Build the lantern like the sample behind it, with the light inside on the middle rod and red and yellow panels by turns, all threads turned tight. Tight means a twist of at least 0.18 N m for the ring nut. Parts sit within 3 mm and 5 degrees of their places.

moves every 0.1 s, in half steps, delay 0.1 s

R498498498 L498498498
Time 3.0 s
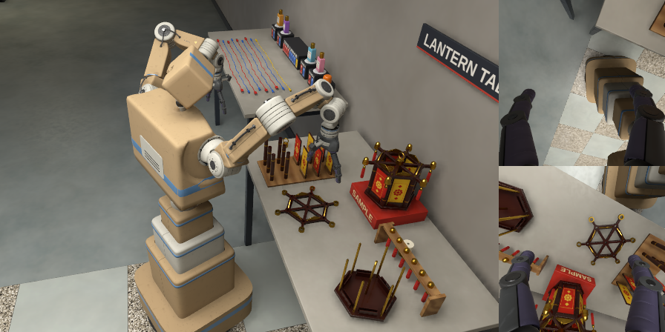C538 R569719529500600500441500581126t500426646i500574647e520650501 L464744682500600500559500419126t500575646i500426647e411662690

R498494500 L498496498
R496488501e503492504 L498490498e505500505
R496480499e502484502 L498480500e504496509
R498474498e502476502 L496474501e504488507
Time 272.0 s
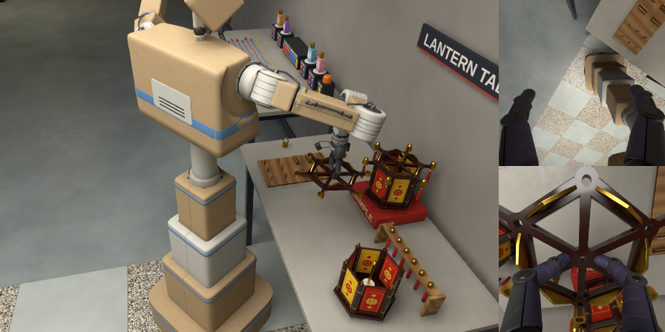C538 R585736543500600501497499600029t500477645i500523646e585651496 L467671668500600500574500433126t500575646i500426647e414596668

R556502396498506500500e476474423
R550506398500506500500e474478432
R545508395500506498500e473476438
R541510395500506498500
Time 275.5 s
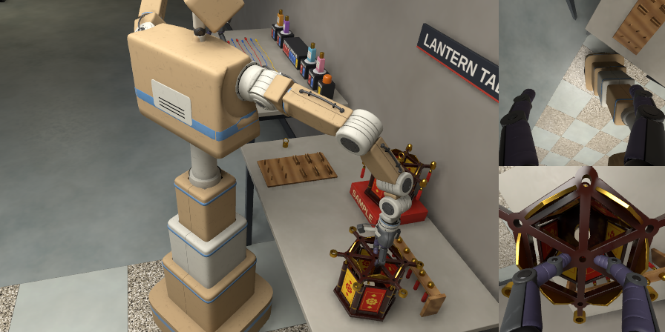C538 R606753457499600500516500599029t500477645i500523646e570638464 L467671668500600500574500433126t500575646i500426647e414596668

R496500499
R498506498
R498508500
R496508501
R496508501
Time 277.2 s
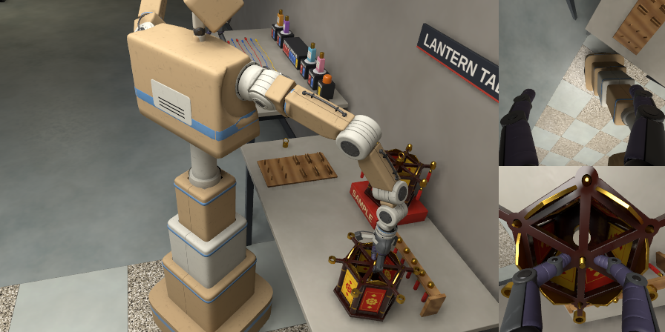C538 R606760457500600500515500599029t500478645i500523646e572644467 L467671668500600500574500433126t500575646i500426647e414596668

hold
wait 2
Rt500519493i500474490
Rt500508498i500489497
Rt500499500i500501500
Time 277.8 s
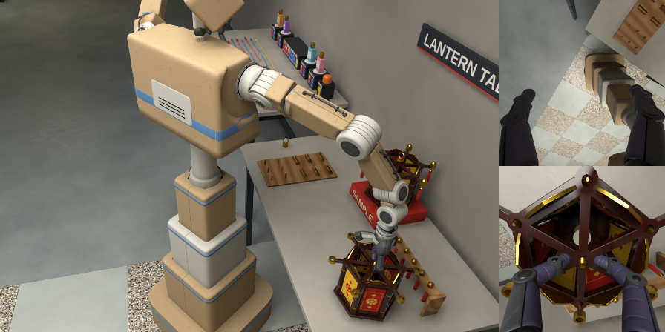C538 R606760457500600500515500599031t500477646i500524646e572644467 L467671668500600500574500433126t500575646i500426647e414596668

Rt500497500i500502500
R496498501t500495500i500504500
Rt500490500i500509500
Rt500489500i500510500
hold
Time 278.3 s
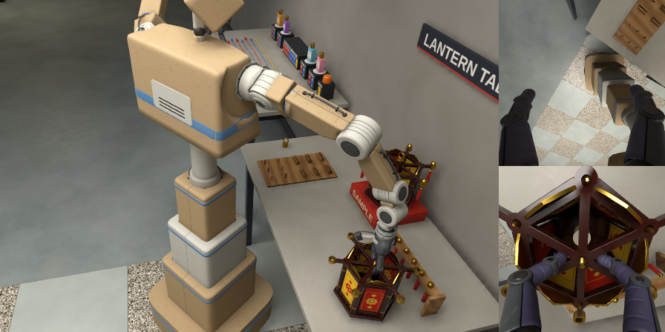C538 R606760457500600501515499599045t500469646i500530646e572644467 L467671668500600500574500433126t500575646i500426647e414596668

Rt500498500i500502500
hold
R498494500
R498476500
R498452500t500503500i500497500
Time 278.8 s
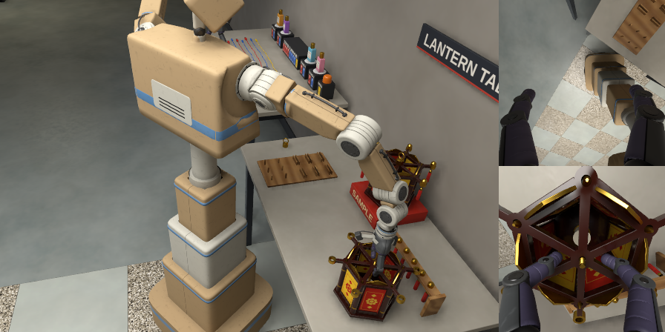C538 R606760457500600501515499599053t500465646i500535646e572644467 L467671668500600500574500433126t500575646i500426647e414596668

R494438509500490500500t500504499i500494499
R489438525500476500500t500502500i500498500
R484458550500466500500t500506499i500491498
R479484576500462500500t500501501i500500501
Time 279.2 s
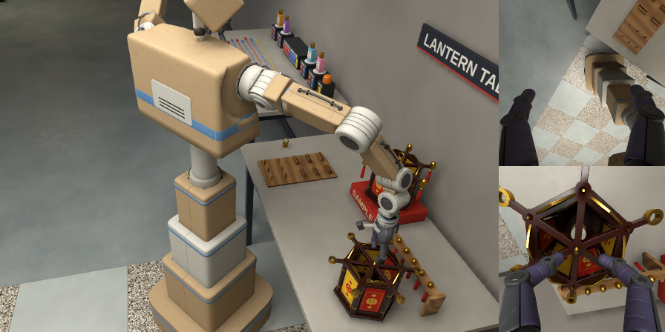C538 R605749460501600500504500600046t500468645i500531646e569635462 L467671668500600500574500433126t500575646i500426647e414596668

R476500591500460502500
R473504597500458502500t500498501
R473506596500460500500
R473506596500460500500
